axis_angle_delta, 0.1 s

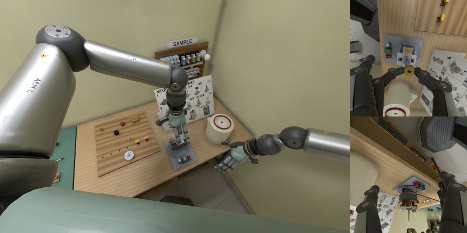R 400 -207 947, 11 46 -88, -97 25 1, 126, tips 0 -76 145, 23 74 147, 0 74 147, -23 74 146. L 474 44 1037, 0 1 -100, 84 54 1, 18, tips 0 20 144, 23 -78 145, 0 -16 145, -23 -89 140. Base. Head 7 51. Camera 131 7 1572, 62 7 -78, 11 -99 0

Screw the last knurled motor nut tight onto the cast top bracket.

right position: 0.0 0.0 0.0; rotation: -0.97 0.20 0.13 0.1; thumb: 0.0 0.0 0.0; index: 0.0 0.0 0.0; middle: 0.0 0.1 0.0; ring: 0.0 -0.1 0.0
left position: 1.6 -3.7 -0.8; rotation: -0.08 -0.28 -0.96 1.7; gripper: 0.3; thumb: 0.0 -1.0 -0.3; index: 0.0 0.0 0.0; middle: 0.0 1.5 -0.6; ring: 0.0 0.0 0.0
base: 0.0 0.0 0.0
